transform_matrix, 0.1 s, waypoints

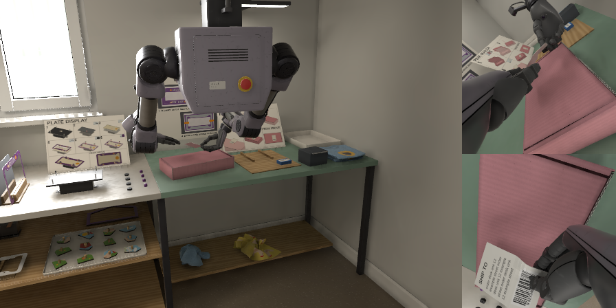R 590 -9 141, 7 98 -21, -1 -21 -98, 0, tips 15 44 123, 21 53 125, 5 52 125, -11 48 122, -28 49 109. L 587 202 116, 16 -16 -98, -38 90 -21, 29, tips 55 -104 75, 30 -143 97, 5 -153 102, -20 -145 97, -44 -122 85. Base. Camera -1140 243 610, 93 -22 -29, -23 -97 -2
right matrix: 0.997 -0.013 0.070 0.590 -0.071 -0.209 0.975 -0.009 0.002 -0.978 -0.209 0.141; gripper: 0.000; thumb: 0.015 0.044 0.123; index: 0.021 0.053 0.125; middle: 0.005 0.052 0.125; ring: -0.011 0.048 0.122; little: -0.028 0.049 0.109
left matrix: -0.911 -0.382 0.157 0.587 -0.405 0.901 -0.156 0.202 -0.082 -0.206 -0.975 0.116; gripper: 0.029; thumb: 0.055 -0.104 0.075; index: 0.030 -0.143 0.097; middle: 0.005 -0.153 0.102; ring: -0.020 -0.145 0.097; little: -0.044 -0.122 0.085
base: 0.000 0.000 0.000

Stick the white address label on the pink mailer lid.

right matrix: 0.996 -0.079 0.051 0.595 -0.068 -0.229 0.971 -0.007 -0.065 -0.970 -0.233 0.133; thumb: 0.022 0.078 0.102; index: 0.019 0.029 0.112; middle: 0.005 0.034 0.113; little: -0.029 0.049 0.109
left matrix: -0.911 -0.382 0.157 0.592 -0.405 0.901 -0.156 0.196 -0.082 -0.205 -0.975 0.114; index: 0.030 -0.143 0.098
base: 0.000 0.000 -0.001
